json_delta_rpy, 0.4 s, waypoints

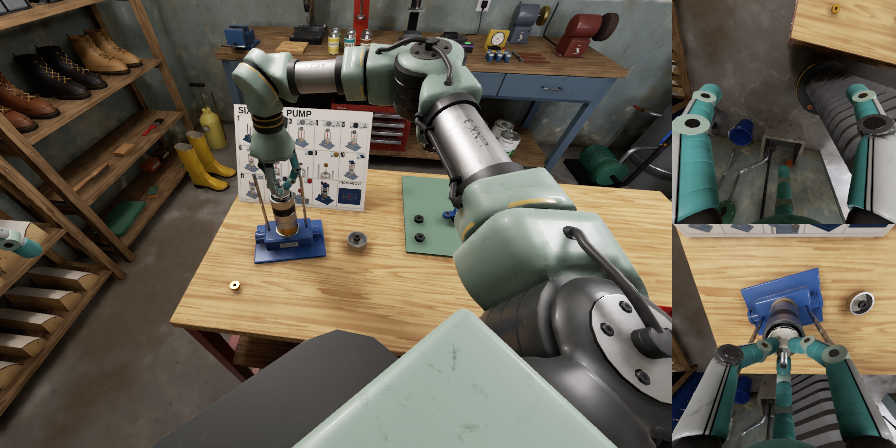R 582 -222 215, -1 2 -100, -95 -32 0, 12, tips 0 -15 147, 12 7 146, -12 7 146. L 439 216 395, 0 0 -100, 0 -100 0, 142, tips 0 82 147, 71 -41 147, -71 -41 147. Base. Head -35 48. Camera 92 -45 640, 55 -38 -74, -57 -82 0

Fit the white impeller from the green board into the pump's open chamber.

{"right": {"position": {"x": 0.0, "y": -0.1, "z": -20.0}, "rotation": {"roll": -0.7, "pitch": -0.3, "yaw": 0.1}, "grip": 0.00, "thumb": {"thumb_x": 0.0, "thumb_y": 4.0, "thumb_z": -1.7}, "index": {"index_x": -6.0, "index_y": -3.3, "index_z": -2.8}, "middle": {"middle_x": 5.2, "middle_y": -3.2, "middle_z": -2.8}}, "left": {"position": {"x": -0.3, "y": 0.2, "z": 0.2}, "rotation": {"roll": 0.0, "pitch": -0.1, "yaw": 0.0}}, "base": {"forward": 0.0, "left": 0.1, "turn_left": 0.0}}
